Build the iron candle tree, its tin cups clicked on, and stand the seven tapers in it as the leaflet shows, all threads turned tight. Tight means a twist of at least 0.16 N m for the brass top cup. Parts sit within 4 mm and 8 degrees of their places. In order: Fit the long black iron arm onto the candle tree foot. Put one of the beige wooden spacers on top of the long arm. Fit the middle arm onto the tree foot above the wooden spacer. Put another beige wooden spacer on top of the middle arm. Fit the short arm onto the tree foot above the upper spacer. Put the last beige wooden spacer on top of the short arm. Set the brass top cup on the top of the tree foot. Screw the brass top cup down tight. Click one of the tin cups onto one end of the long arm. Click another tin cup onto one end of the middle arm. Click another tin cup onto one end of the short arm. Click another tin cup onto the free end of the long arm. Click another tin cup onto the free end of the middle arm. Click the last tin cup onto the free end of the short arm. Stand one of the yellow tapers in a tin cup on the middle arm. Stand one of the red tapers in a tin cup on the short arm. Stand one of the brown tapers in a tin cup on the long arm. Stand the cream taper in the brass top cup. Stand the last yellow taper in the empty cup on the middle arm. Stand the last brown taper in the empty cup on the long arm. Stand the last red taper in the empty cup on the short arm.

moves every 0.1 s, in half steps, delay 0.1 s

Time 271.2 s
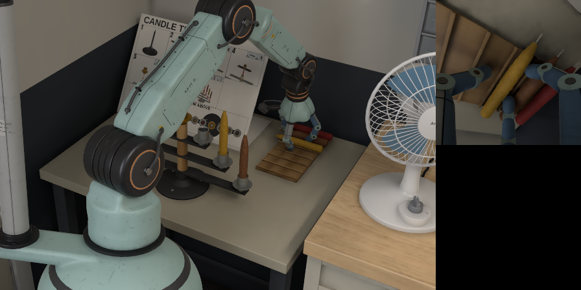C533 R561755647507599512548486586051t500467645i529517647m471517646e509640589

Ri495498500
Rt500503501i496497500m504498500
Rt500504500i496497500m504498500
Ri496497500m504497500
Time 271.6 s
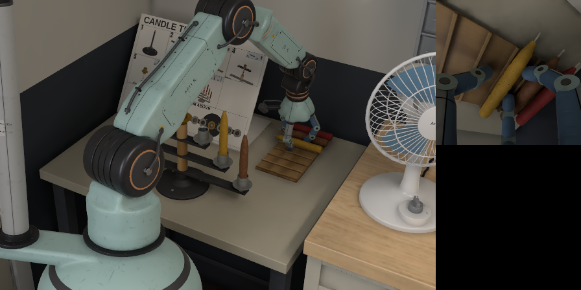C533 R561755647506599512548487587043t500469646i524515647m474515646e509640589

Rt500504500i500499500m499500500
Rt500503501i501500500
Rt500503501
R500508502t500503501m499500500
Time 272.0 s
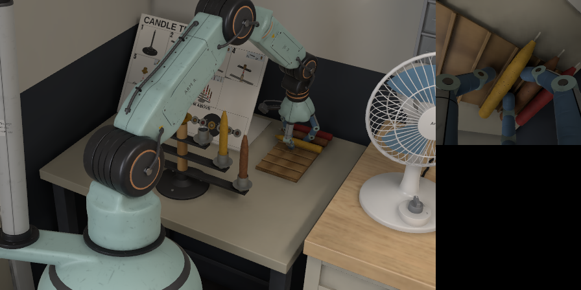C533 R561755647507599512548487587038t500473646i523514647m476515647e509640589

Rt500504501
Rt500504500
Rt500504500
Rt500504500
